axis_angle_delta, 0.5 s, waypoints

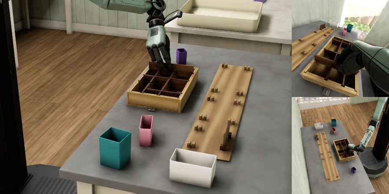R 578 180 75, 36 -10 -93, -13 -99 6, 1, tips 20 45 148, 31 65 150, 8 65 150, -14 52 68. Base. Camera 840 -1555 748, -18 89 -42, 98 21 2

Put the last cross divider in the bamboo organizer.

position: -0.1 0.0 -1.9; gripper: 0.0; thumb: 0.2 1.6 -0.5; index: -0.2 -0.8 -0.3; middle: -0.1 -0.8 -0.4; ring: 0.0 0.0 0.0
base: 0.0 0.0 0.0
